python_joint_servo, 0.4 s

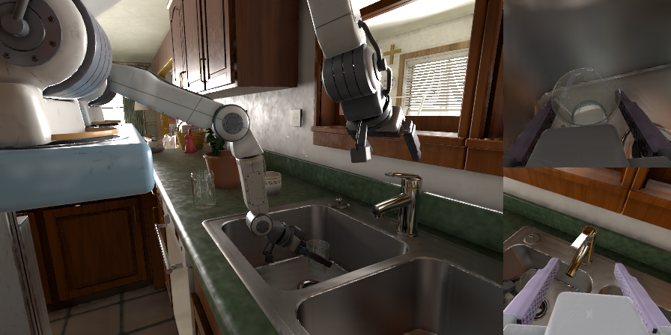R joints 8 38 122 -39 -40 15, 828 -159 412, 77 30 -56, 37 -93 0, 80. L joints -10 102 70 0 -47 0, 858 87 46, 80 -13 -58, -16 -99 0, 80. Torso joints 927. Camera 344 -543 503, 40 89 -21, 91 -42 -2
right.servo_j([0.133, 0.668, 2.128, -0.689, -0.690, 0.260])
right.gripper.move(0.080)
left.servo_j([-0.168, 1.781, 1.224, 0.003, -0.817, 0.002])
left.gripper.move(0.080)
torso.move(0.927)

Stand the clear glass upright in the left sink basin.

left.servo_j([-0.169, 1.709, 1.375, 0.004, -0.895, 0.002])
